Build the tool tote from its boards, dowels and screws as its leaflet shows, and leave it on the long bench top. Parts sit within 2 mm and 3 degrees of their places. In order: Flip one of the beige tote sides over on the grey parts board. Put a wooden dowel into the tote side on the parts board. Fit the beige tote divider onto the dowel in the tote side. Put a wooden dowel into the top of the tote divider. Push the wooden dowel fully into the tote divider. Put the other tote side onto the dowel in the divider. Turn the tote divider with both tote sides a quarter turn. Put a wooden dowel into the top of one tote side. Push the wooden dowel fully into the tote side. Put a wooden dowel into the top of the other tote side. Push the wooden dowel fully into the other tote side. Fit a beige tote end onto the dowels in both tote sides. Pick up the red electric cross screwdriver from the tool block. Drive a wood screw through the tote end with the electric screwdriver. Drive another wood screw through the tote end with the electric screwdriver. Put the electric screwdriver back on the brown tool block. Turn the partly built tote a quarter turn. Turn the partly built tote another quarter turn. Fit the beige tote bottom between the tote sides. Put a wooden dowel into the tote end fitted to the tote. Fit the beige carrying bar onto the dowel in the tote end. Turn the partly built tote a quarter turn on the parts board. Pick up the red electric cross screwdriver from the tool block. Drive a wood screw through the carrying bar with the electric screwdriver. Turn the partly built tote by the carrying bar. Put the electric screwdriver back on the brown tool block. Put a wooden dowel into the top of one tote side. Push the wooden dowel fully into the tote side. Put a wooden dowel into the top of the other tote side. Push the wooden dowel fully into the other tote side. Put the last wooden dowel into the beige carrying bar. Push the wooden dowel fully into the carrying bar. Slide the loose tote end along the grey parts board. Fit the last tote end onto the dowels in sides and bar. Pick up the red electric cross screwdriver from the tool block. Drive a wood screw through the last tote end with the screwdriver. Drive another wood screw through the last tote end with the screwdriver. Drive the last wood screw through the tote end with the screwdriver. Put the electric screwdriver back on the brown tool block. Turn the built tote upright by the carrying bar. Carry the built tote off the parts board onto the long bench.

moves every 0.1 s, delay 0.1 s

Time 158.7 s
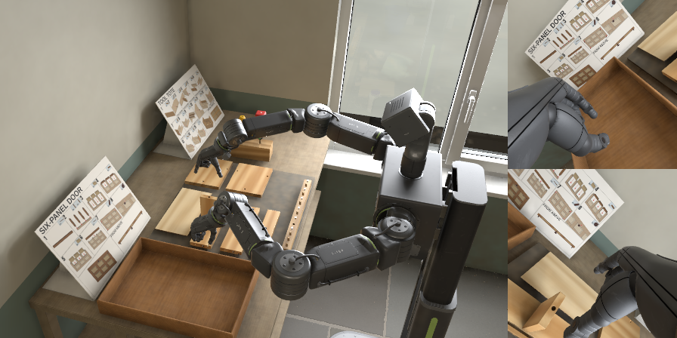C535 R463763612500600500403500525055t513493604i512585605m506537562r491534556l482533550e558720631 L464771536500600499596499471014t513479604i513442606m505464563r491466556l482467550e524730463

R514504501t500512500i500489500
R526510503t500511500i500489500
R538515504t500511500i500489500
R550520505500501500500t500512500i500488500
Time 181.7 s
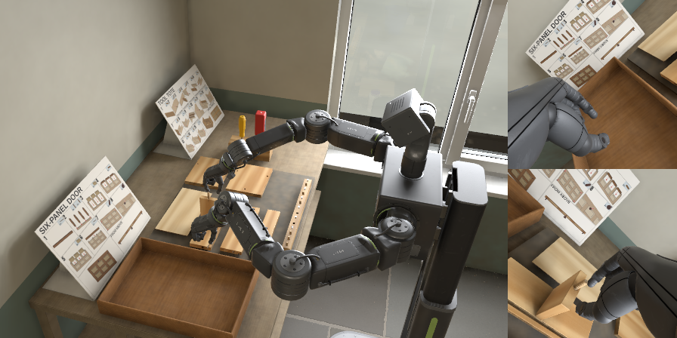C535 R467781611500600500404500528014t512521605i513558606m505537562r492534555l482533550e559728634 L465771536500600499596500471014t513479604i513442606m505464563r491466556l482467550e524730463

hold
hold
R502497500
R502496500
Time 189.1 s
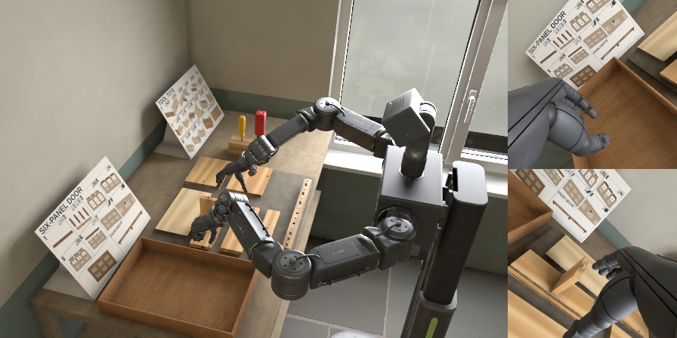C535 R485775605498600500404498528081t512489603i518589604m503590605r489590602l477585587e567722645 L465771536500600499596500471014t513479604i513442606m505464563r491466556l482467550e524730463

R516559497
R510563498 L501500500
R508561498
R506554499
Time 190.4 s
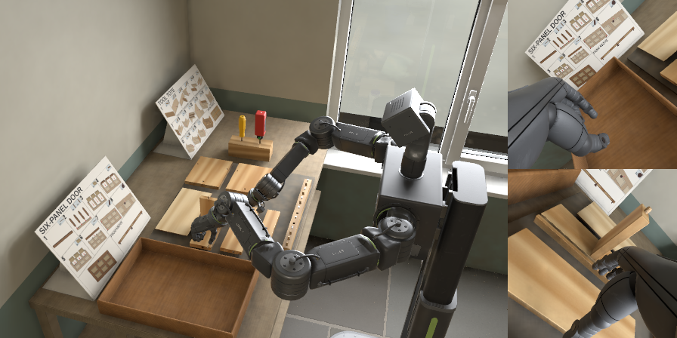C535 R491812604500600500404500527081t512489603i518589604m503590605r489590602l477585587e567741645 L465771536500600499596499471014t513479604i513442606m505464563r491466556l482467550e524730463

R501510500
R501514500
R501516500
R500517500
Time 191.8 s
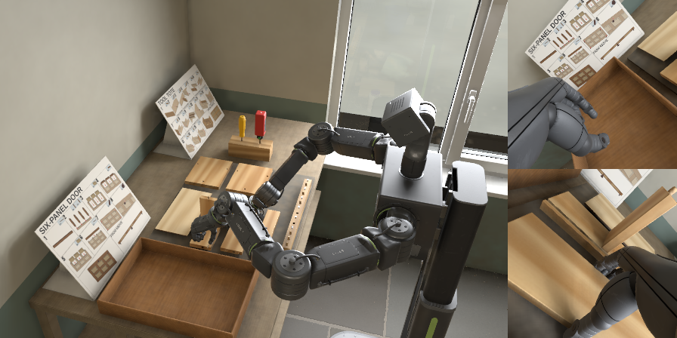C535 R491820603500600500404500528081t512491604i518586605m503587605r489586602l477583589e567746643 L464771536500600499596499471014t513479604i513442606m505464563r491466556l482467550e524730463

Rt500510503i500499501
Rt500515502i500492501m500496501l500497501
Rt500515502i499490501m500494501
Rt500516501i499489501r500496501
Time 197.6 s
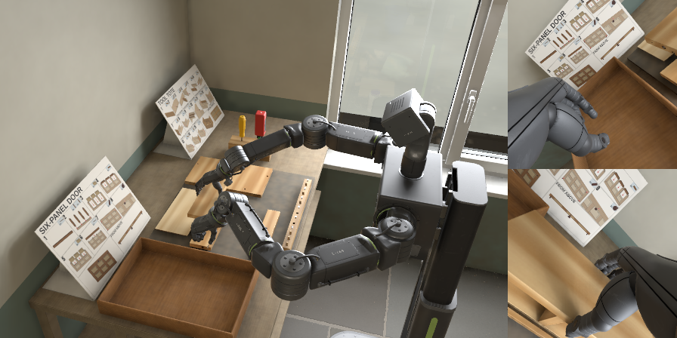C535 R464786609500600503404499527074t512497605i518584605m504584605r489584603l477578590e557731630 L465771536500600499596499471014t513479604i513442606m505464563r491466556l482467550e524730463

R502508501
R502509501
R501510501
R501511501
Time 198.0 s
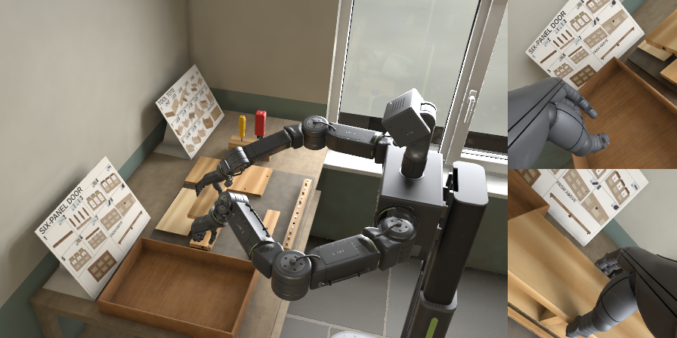C535 R464787609500600503404499527074t512498605i518584605m504584605r489584603l477578590e557732630 L465771536500600499596500471014t513479604i513442606m505464563r491466556l482467550e524730463

R501512501
R501513501
R501515501500500500500t505561483i499464498r501492501
R501516501
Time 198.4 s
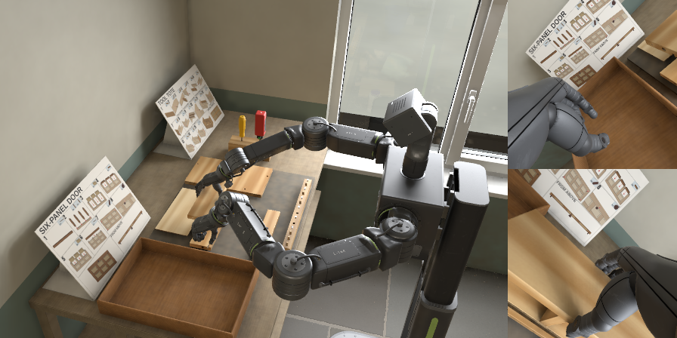C535 R464788609499600503404499527074t512498605i518584605m504584605r489584602l477578590e556733630 L465771536500600499596500471014t513479604i513442606m505464563r491466556l482467550e524730463

R502516502
R501516502
R499501501500500499500
R500500501
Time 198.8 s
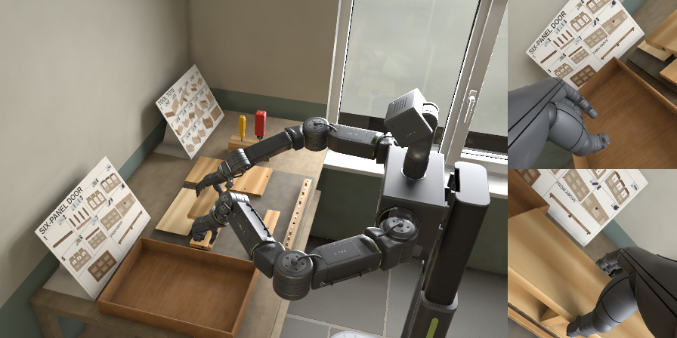C535 R464788609498600503404497527074t512498604i517584604m504584605r489585602l477578590e556733630 L465771536500600500596500471014t513479604i513442606m505464563r491466556l482467550e524730464

R500501501
hold
hold
L502499500
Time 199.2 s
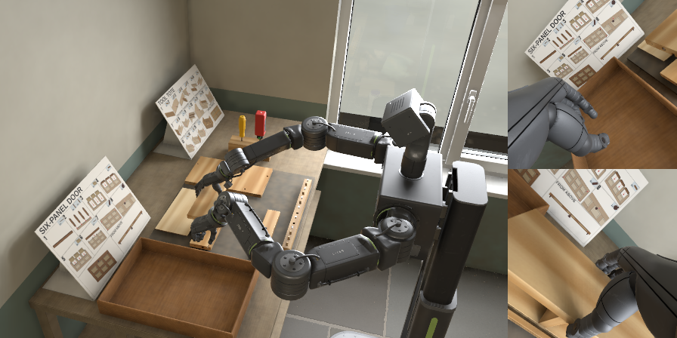C535 R464788609499600503404498527073t512497604i517583605m504583605r490584603l477578590e557732630 L464771536500600499596499471014t513479604i513442606m505464563r491466556l482467550e524730463

hold
hold
R503501501500499498500
hold
R503500500499499498500
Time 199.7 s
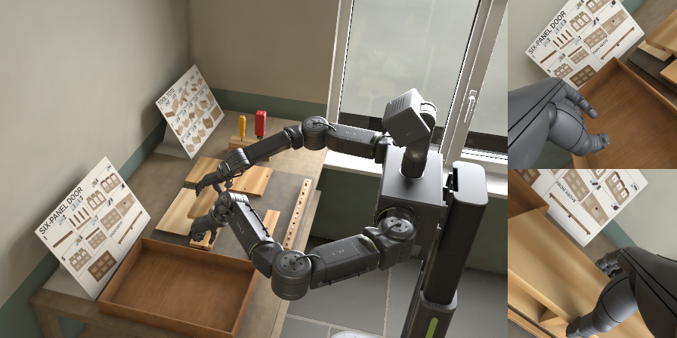C535 R464788609499600504404498526074t512497604i517583605m504584605r489584603l477578590e557732630 L465771536500600499596500471014t513479604i513442606m505464563r491466556l482467550e524730463

R503500500499500498500t502545494i500475501m500486500r500495501l500501500
Rt500513501i500492501m500495500r500498500l500500501
Rt500499500i500500501m500500501r501500500l500501500
Rt500498500i500500501m500500501r500501500
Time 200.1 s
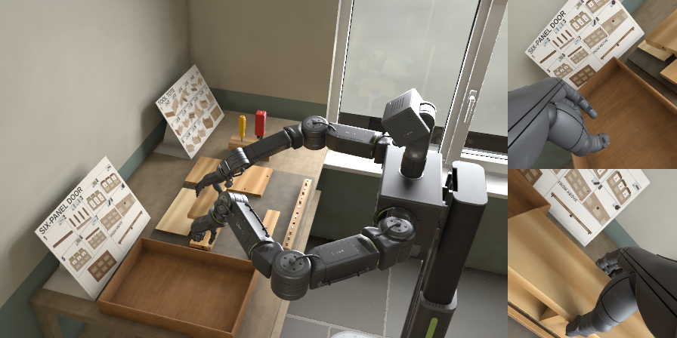C535 R464788609500600503403499526075t513498604i518585604m503585605r489585602l477579590e557732630 L464771536500600499596499471014t513479604i513442606m505464563r491466556l482467550e524730463

Rt500498500i500500501m500501500r500501500l500502499
Rt500498500i500500501m500501500r500502500l500503499
Rt500495499i500503499m500503500r500503500l500507497
Ri500501500
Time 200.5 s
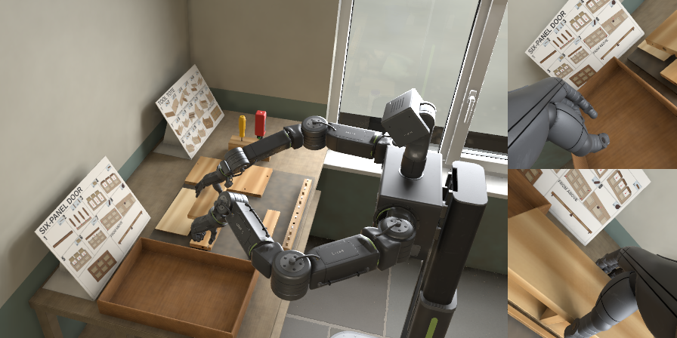C535 R464788609501600503403500526081t513494604i518590604m503587605r490587602l477579590e557732630 L464771536500600499596499471014t513479604i513442606m505464563r491466556l482467550e524730463

Ri500499500l499509495
Ri500498501l499505497
hold
Ri500498501
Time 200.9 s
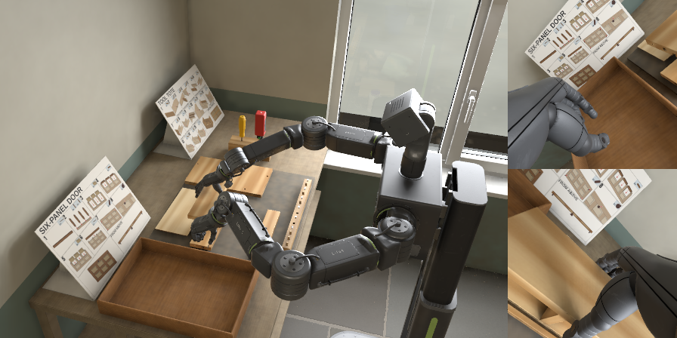C535 R464788609501600503403500526081t513490603i518591603m503589606r490590602l477588586e557732630 L464771536500600499596499471014t513479604i513442606m505464563r491466556l482467550e524730463

Ri500497501l500501500
Ri500497501
Ri500497501
hold
hold
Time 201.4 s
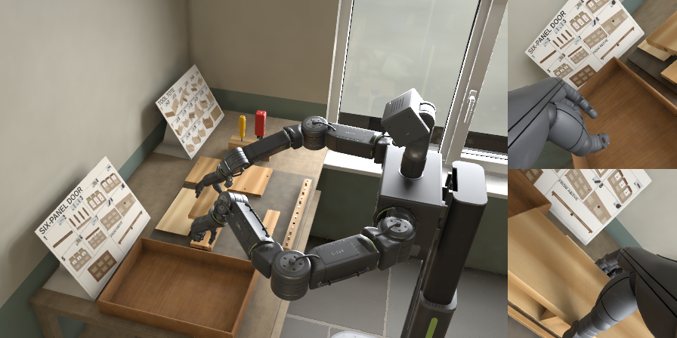C535 R464788609501600503403500526081t513490603i518589604m503590606r490590602l477588586e557732630 L464771536500600499596499471014t513479604i513442606m505464563r491466556l482467550e524730463

hold
Ri500499500
hold
hold
Ri500501500
Ri500502500
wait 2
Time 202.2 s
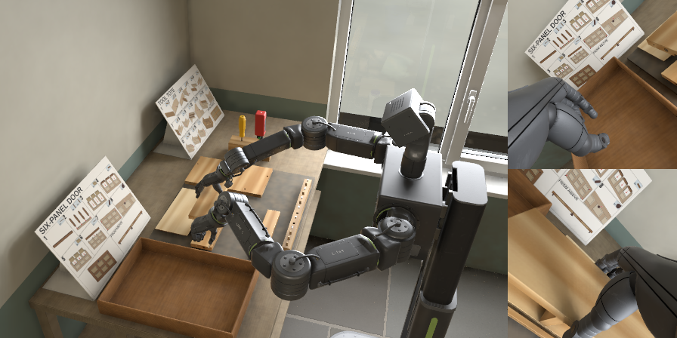C535 R464788609501600503403500526081t513490603i518589604m503590606r490590602l477588586e557732630 L464771536500600499596499471014t513479604i513442606m505464563r491466556l482467550e524730463

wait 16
Rt500501500
hold
Rt500502500
hold
Rt500502500
Rt500503500
hold
hold
hold
R502498501
R502493501
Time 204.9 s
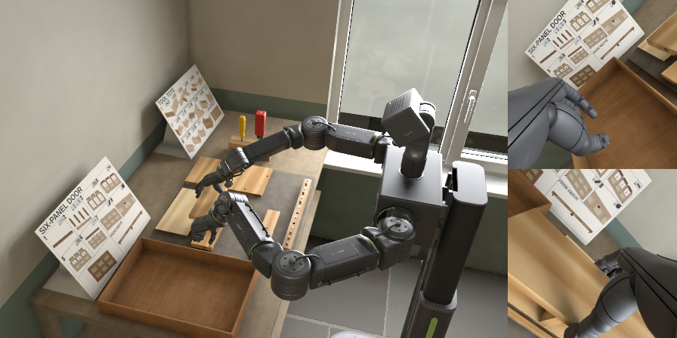C535 R464788609501600503403500526081t513493603i518589604m503590606r490590602l477588586e557732630 L464771536500600499596499471014t513479604i513442606m505464563r491466556l482467550e524730463

R502487501
R501478500t501501501
R501473500
R501473500t500500501
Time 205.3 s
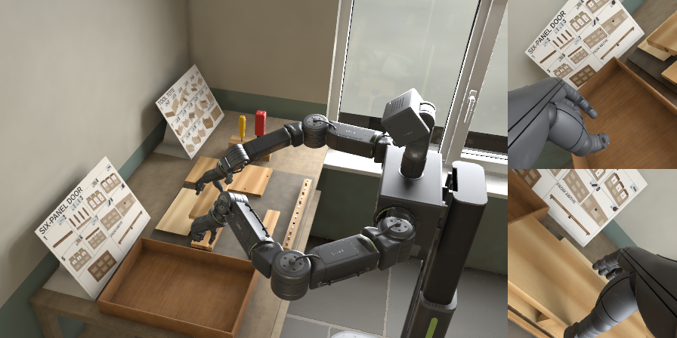C535 R464783609501600503403500526081t513493603i518589604m503590606r490590602l477588586e557730631 L464771536500600499596499471014t513479604i513442606m505464563r491466556l482467550e524730463

R501478500t499497500
R502487500t499496500
hold
hold
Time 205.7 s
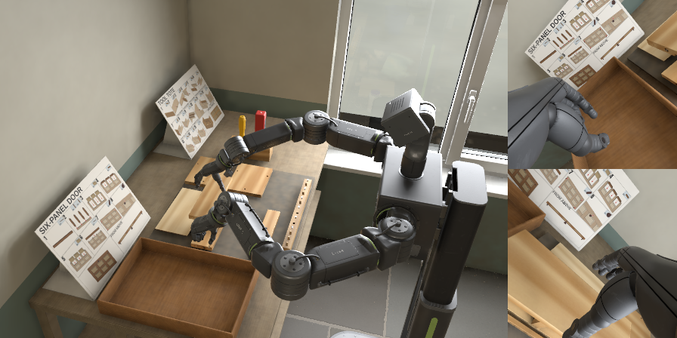C535 R464777609501600503403500526081t513490604i518589604m503590606r490590602l477588586e557727631 L464771536500600499596499471014t513479604i513442606m505464563r491466556l482467550e524730463

hold
hold
hold
hold
R502500501
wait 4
Rr500498500
Ri501501500r500479501l500491504
Ri502501500m501500500r501454487l503466504
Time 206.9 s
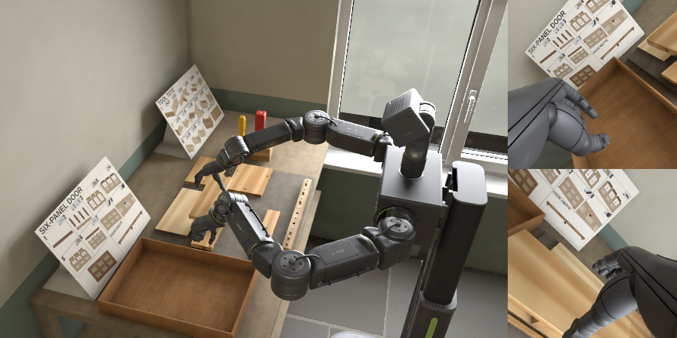C535 R464777609501600503403500526081t513490603i518589604m503590606r490588602l477588586e557727631 L464771536500600499596499471014t513479604i513442606m505464563r491466556l482467550e524730463

Rm502500500r502451465l506448486
Rr502468455l505458466
Rl503480464
Rl500497478
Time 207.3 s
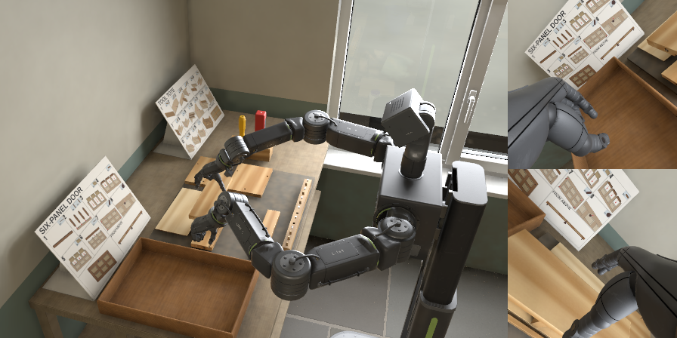C535 R464777609501600503403500526081t513489603i519589604m505590606r492534563l482533565e557727631 L464771536500600499596499471014t513479604i513442606m505464563r491466556l482467550e524730463

Rr500500496l500500492
Rl500500497
R502498498499501501500
R502494494498504501500l500500499
R502489488497508502500e497491492
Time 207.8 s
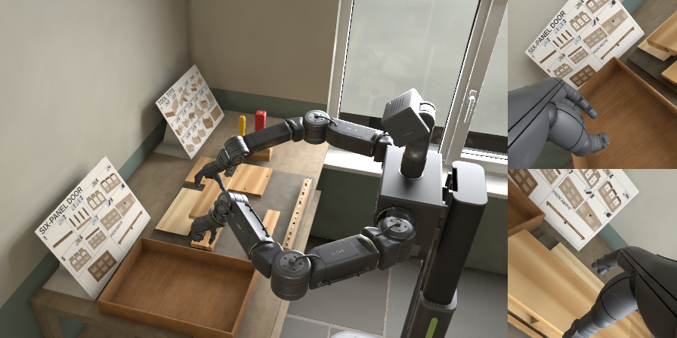C535 R464777609501600503403500526081t513489603i520589604m505590606r492533556l482532551e557727631 L464771536500600499596499471014t513479604i513442606m505464563r491466556l482467550e524730463

R504484482495512503500e496484490
R505479477493517505500e497479489
R507475474491521507500e498474488
R509472472490526509500e498471485
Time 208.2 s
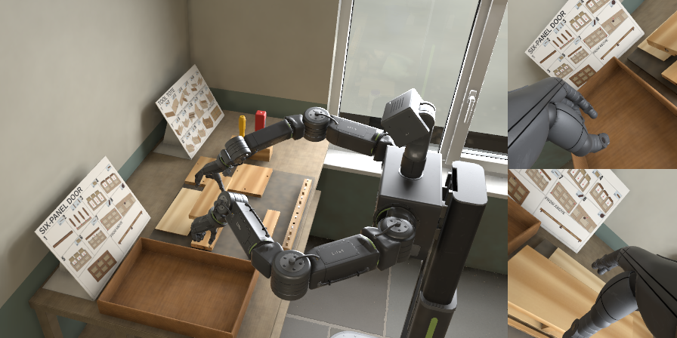C535 R465772603498600498408499538081t513489603i520589604m505589606r492533556l482532551e557722629 L464771536500600499596499471014t513479604i513442606m505464563r491466556l482467550e524730463

R512471473490529511500e500467483
R513470477490533514500e501464480
R515470482490535517500e504461479
R517470490490537520500e506460478
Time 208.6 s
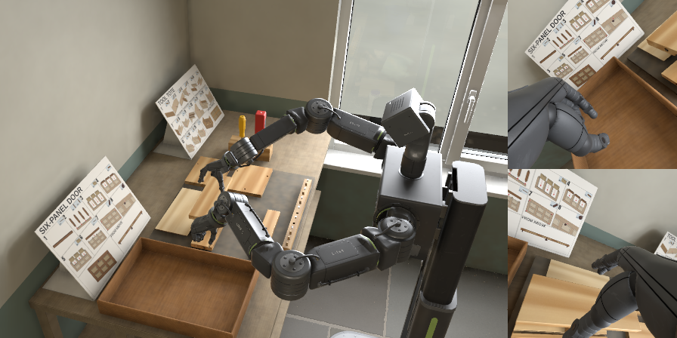C535 R467763594483598489425494566081t513489603i520589604m505589606r492533556l482532551e557710624 L464772536500600499596499471014t513479604i513442606m505464563r491466556l482467550e524730463

R519470497490538523500e509461478
R520469505490538526500e511462477
R520469512491537529500e513464477
R521468518492535531500e514466478
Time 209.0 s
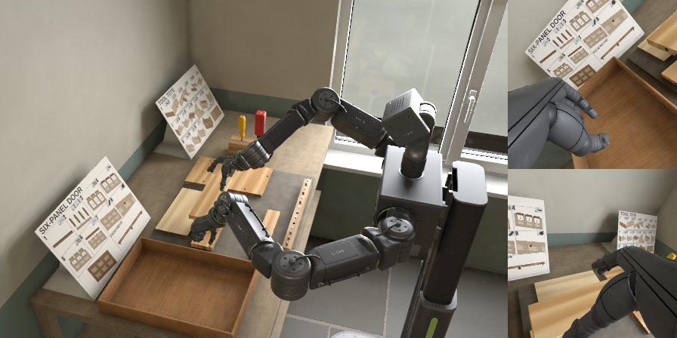C535 R472752591453588492464489592081t513489603i520589604m505589606r492533556l482532551e560696617 L464771536500600499596499471014t513479604i513442606m505464563r491466556l482467550e524730463

R521469521493532531500e514470479
R521470523494528530500e514474481
R520472523495523527500e513478483
R518476521496519524500e511483486
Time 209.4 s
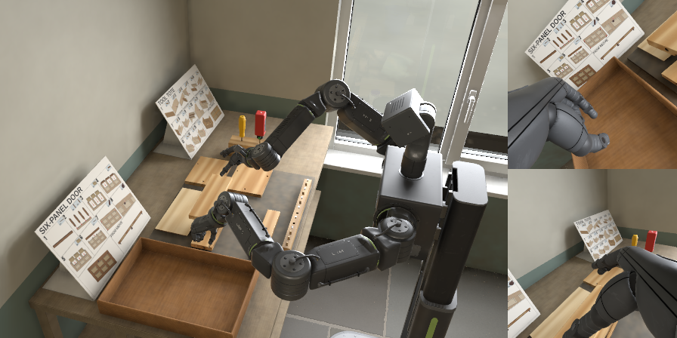C535 R478741598425565509505492600081t513489603i520589604m505590606r492533556l482532551e565685610 L464771536500600499596499471014t513479604i513442606m505464563r491466556l482467550e524730463

R515481517497514519500e508487489
R511487512498510514500e504493492
R506492507
R503496503500503503500
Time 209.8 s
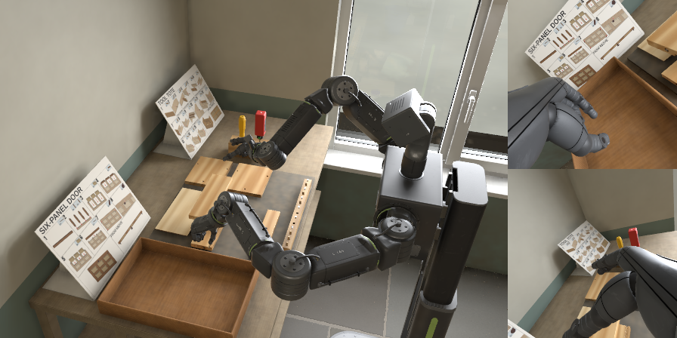C535 R483733605414546522525499597081t513489603i520589604m505590606r492533556l482532551e569679606 L464771536500600499596499471014t513479604i513442606m505464563r491466556l482467550e524730463

hold
hold
hold
B496500500
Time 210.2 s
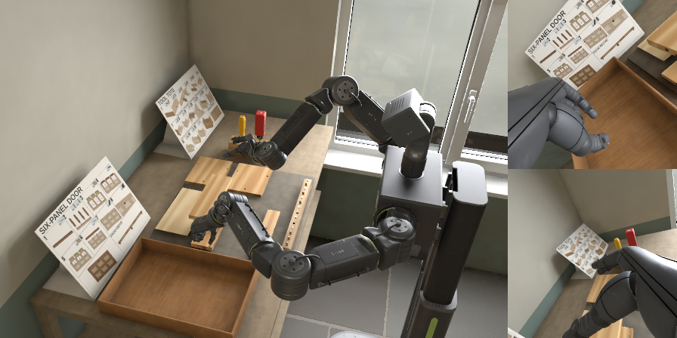C535 R483732605413543525527500596081t513489603i520589604m505589606r492533556l482532551e569679606 L464771536500600499596499471014t513479604i513442606m505464563r491466556l482467550e524730463

B485500500
B474500500
B472500500
B483500500
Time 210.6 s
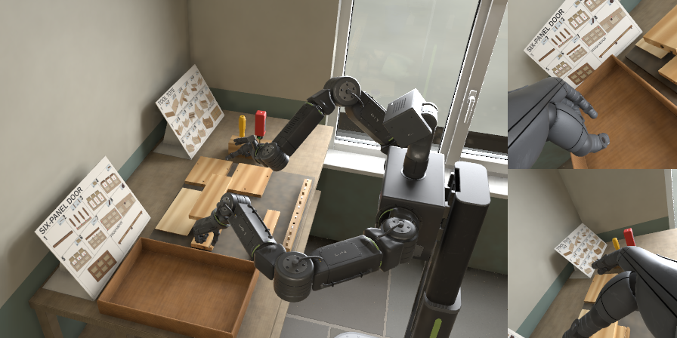C535 R487733604414544525527500596081t513489603i520589604m505589606r492533556l482532551e574678604 L468772535501600499596499471014t513479604i513442606m505464563r491466556l482467550e530730462

hold
hold
hold
hold
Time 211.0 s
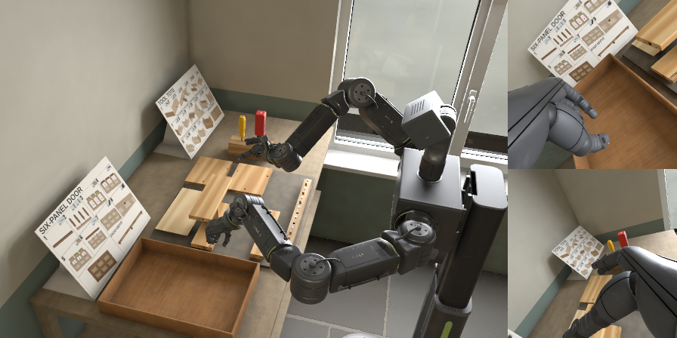C535 R493732602413543525527500596081t513489603i520589604m505589606r492533556l482532551e578679603 L474771533500600499596500471014t513479604i513442606m505464563r491466556l482467550e534730461

hold
hold
hold
hold
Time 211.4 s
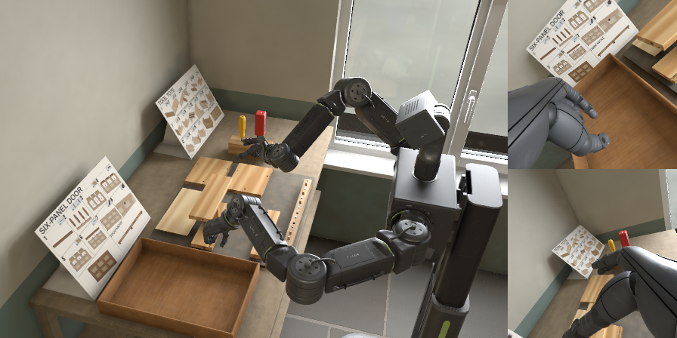C535 R493732602413543525527500596081t513489603i520589604m505590606r492533556l482532551e578678603 L474771533500600500596500471014t513479604i513442606m505464563r491466556l482467550e534730460

hold
hold
hold
hold
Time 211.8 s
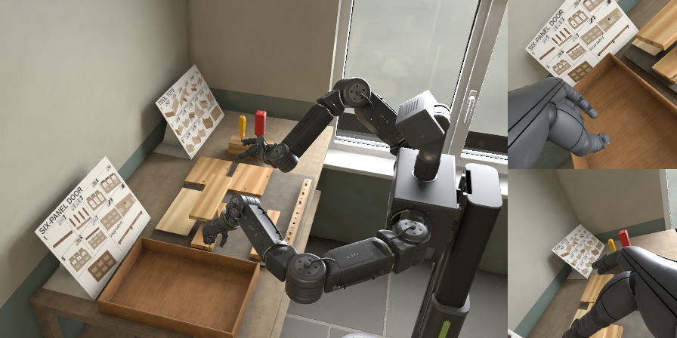C535 R491733603413544525527500596081t513489603i520589604m505589606r492533556l482532551e578679603 L473772534501600499596499471014t513479604i513442606m505464563r491466556l482467550e533730461

hold
R501502501 L501501501
R500508501e498509500 L501507501e499508502
R501516501e498518500 L501516501e499517502
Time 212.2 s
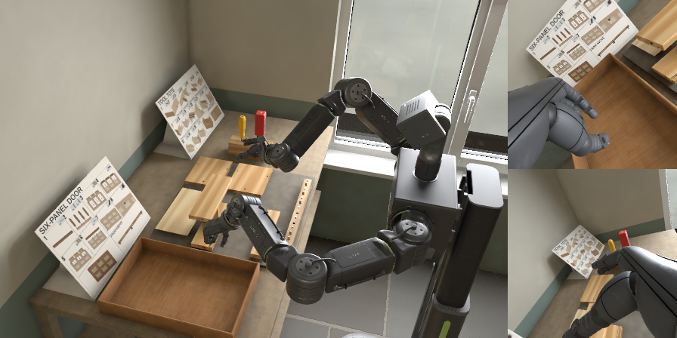C535 R492732602413543525527500596081t513489603i520589604m505589606r492533556l482532551e578679603 L474771534500600499596500471014t513479604i513442606m505464563r491466556l482467550e533730461

R502524501e498526500 L501524501e499525502
R502529501e498529500 L501529501e499528502
R502529501e497529500 L501529501e499528501
R501525501e499527500 L502524500e499526501
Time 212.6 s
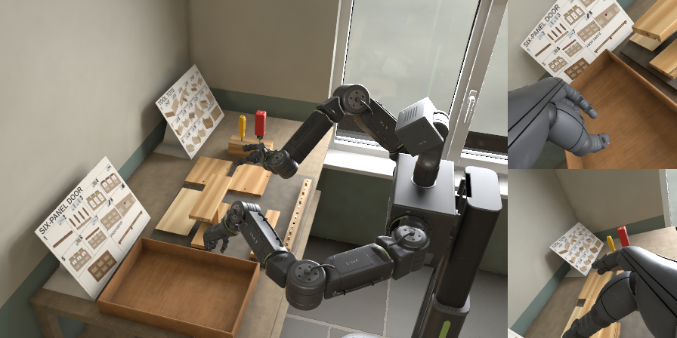C535 R492740603413543525527500596081t513489603i520589604m505589606r492533556l482532551e578685603 L473779534500600499596499471014t513479604i513442606m505464563r491466556l482467550e533737461

R502515501e501521500 L502515500e499520501
hold
R502500500
hold
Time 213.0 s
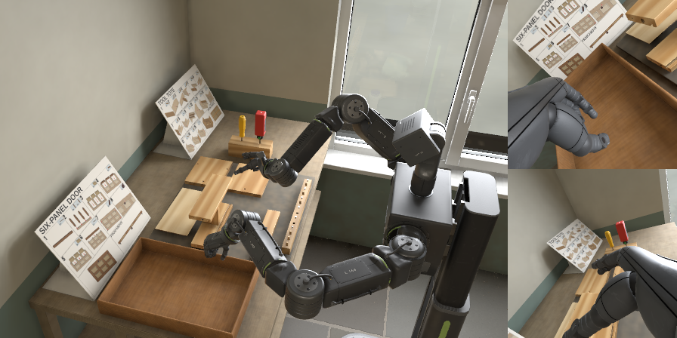C535 R492747603413543525527500596081t513489603i520589604m505589606r492533556l482532551e578693603 L473786534500600499596499471014t513479604i513442606m505464563r491466556l482467550e533744461

hold
hold
hold
hold
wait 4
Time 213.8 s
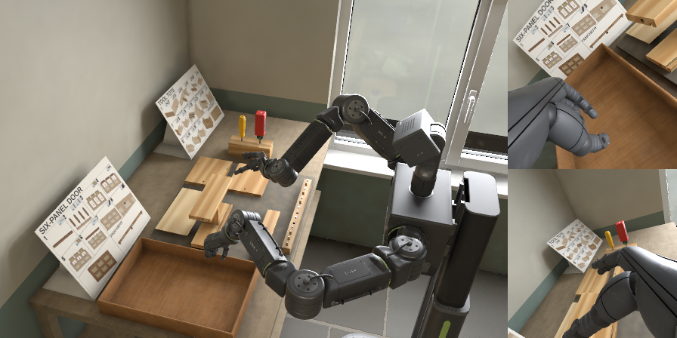C535 R492746602413543525527500596081t513489603i520589604m505589606r492533556l482532551e578693603 L474786534500600499596499471014t513479604i513442606m505464563r491466556l482467550e533744461

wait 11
R500506501t500505501i500495501m500495499
R499513502t500510501i500490501m500490499
R496526502t500512501i500488501m500489500
R494537503t500513500m500487500
R492548503t500512500i501492499m500488500e476532500
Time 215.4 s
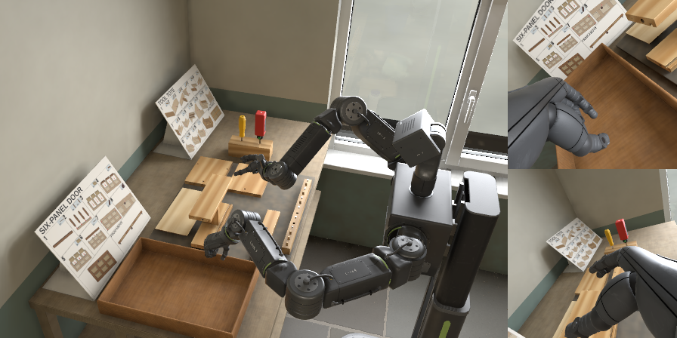C535 R491750603413543525527500596068t513499605i519578606m505580605r492533556l482532551e576695603 L474786534500600499596499471014t513479604i513442606m505464563r491466556l482467550e533744461

R491553503t500512500i501491499m500488500e474538501
R490556503t500506500i500490499m500493500e474543501
R490558503t500504500i500495500m500495500e476545499
R490558503t500503500i500495500m500496500e478547498
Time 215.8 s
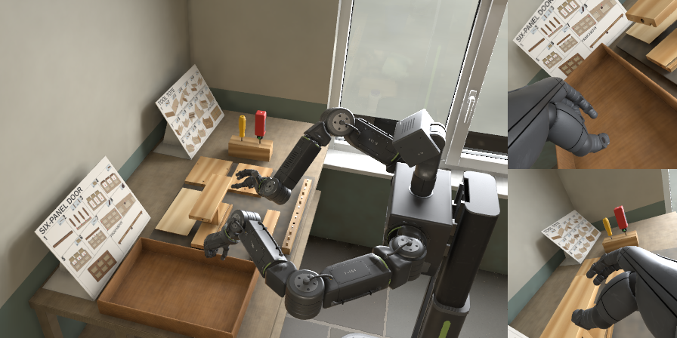C535 R487768604413543525528500596042t513512605i520567605m505566605r492533556l482532551e568706603 L474786534500600499596499471014t513479604i513442606m505464563r491466556l482467550e533744461

R490557503t500503500e481549500
R489554504t501512498i499493499m500494498r500501499l501501499e483552501
R487550504t500501500i500499500m500499500r500501500e486553501
R485541505t500499500m500501500e490549502
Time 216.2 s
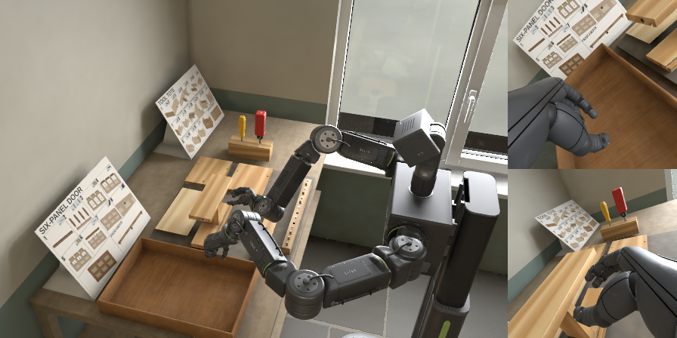C535 R483788604413543525528500596032t513517604i520562605m505561605r492534555l482533550e561723602 L474786534500600499596500471014t513479604i513442606m505464563r491466556l482467550e533744461

R483531506m500503501e493544502
R485519506e496534502
R488511505e499524502
R493504503e499514500
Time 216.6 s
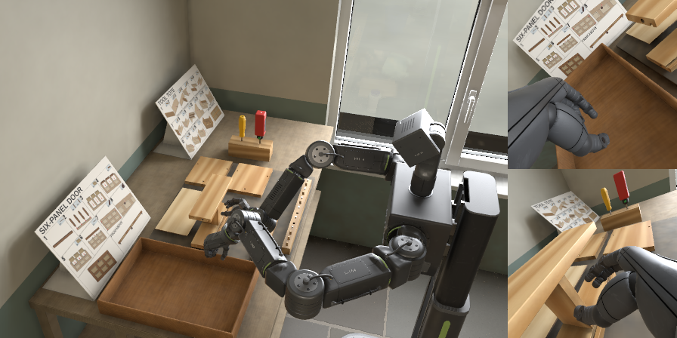C535 R477800606414543525528500596034t513516604i520562605m505563605r492534556l483533550e558738603 L474786534500600499596499471014t513479604i513442606m505464563r491466556l482467550e534744461

Re500506500
hold
hold
hold
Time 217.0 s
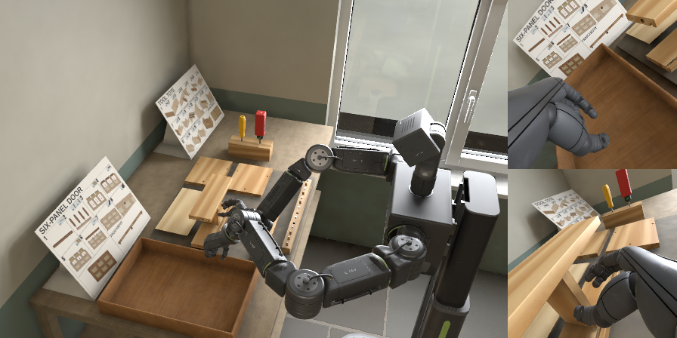C535 R475801607413543525527500596034t513516604i520562605m505563605r492534556l483533550e558741603 L474786534500600499596499471014t513479604i513442606m505464563r491466556l482467550e534744461

hold
L501499501
R502499501
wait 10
R499500501
R496502502e499512500
R491504503e500520501 Le499501502
